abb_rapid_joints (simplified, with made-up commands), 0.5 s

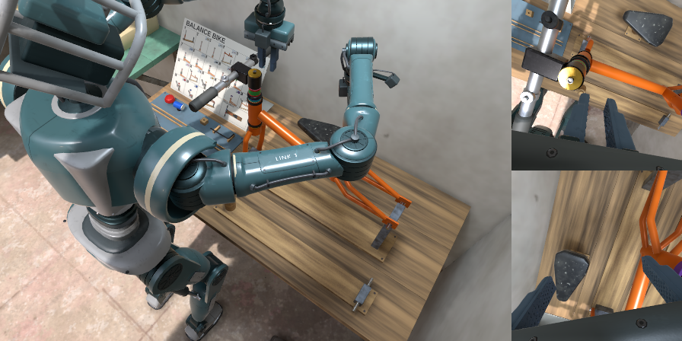R joints 95 49 -93 76 -95 92 87, 558 -357 360, 7 -12 -99, -87 -49 0, 110. L joints 114 -15 -94 51 -65 98 74, 455 -132 493, 0 0 -100, 14 -99 0, 20. Torso joints 458. Base. Camera -185 -549 1106, 47 33 -82, 58 -81 0
T_ROB_R: MoveAbsJ [95.3,49.1,-92.5,75.8,-94.8,91.8,87.4], v10, fine, tool0;
T_ROB_R: g_MoveTo 109.8;
T_ROB_L: MoveAbsJ [114.4,-14.6,-93.7,50.7,-65.3,97.6,74.5], v10, fine, tool0;
T_ROB_L: g_MoveTo 20.2;
Set_torso [458.3];
Set_base [0.0,0.0,0.0];

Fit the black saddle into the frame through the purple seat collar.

T_ROB_R: MoveAbsJ [88.5,42.9,-94.0,64.9,-91.5,85.4,103.7], v150, fine, tool0;
T_ROB_L: MoveAbsJ [114.4,-14.7,-93.7,50.6,-65.3,97.6,74.4], v10, fine, tool0;
Set_base [0.1,-0.1,0.0];
